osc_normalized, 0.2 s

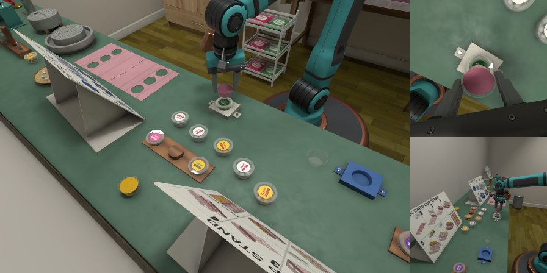R 512 155 98, 0 0 -100, 99 -14 0, 55. Camera 682 761 585, -10 -65 -76, -97 22 -6

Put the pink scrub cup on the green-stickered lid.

[0.008, 0.002, -0.089, 0.000, 0.000, 0.000, 0.10]
